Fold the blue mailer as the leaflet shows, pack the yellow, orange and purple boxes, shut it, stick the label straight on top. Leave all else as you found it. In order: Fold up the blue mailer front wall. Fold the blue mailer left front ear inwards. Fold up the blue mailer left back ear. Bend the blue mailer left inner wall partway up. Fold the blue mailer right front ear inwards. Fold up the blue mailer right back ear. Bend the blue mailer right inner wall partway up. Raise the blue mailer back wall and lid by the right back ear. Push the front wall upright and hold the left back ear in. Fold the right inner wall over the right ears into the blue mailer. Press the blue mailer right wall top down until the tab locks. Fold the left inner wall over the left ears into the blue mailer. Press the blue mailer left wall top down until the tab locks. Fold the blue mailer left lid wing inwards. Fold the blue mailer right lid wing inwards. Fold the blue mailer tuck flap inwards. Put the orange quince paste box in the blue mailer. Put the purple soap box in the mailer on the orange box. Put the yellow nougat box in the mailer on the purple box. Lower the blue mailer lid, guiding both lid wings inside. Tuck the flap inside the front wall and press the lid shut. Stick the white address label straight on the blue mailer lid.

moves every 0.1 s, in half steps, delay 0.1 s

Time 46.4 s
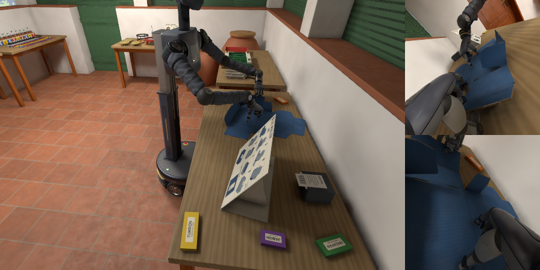C535 R588690577501600500588499548058t512496625i514592627m507545562r490543556l478542551e503624520 L604686644495593463512538592028t516483607i516423607m506457574r490460566l479461559e546634719

L492456474
L492452470
L484446451
L477440433
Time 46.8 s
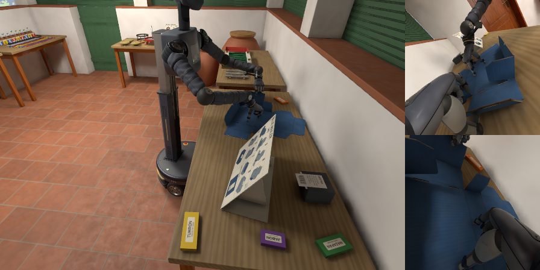C535 R588690577501600500588499548058t512496625i514592627m507545562r490543556l478542551e503624520 L601676638495593463512537592028t516483607i516423607m506457574r490460566l479461559e546632721

L473446424504500500500
L471456423507500500500
L470468420504500500500
L470480417t501499500e520504465
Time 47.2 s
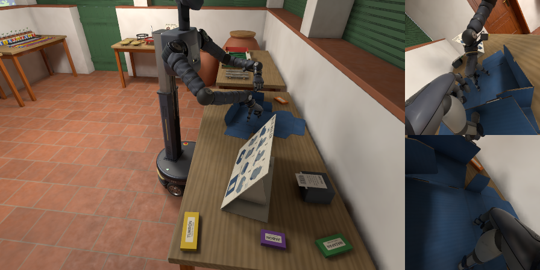C535 R588690577501600500588499548058t512496625i514592627m507545562r490543556l478542551e503624520 L594664621496594466513534593029t516483607i516423607m506457574r490460566l479461559e550631718

L470496420e517508463
L477506436
L498500487
L521492540
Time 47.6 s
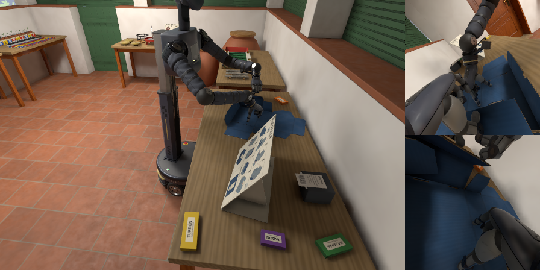C535 R588690577501600501588499548058t512496625i514592627m507545562r490543556l478542551e503624520 L588662606495594466513534593028t516483607i516423607m506457574r490460566l479461559e554632710

L537496580
L543508592
L538516578t500501500
L528522558
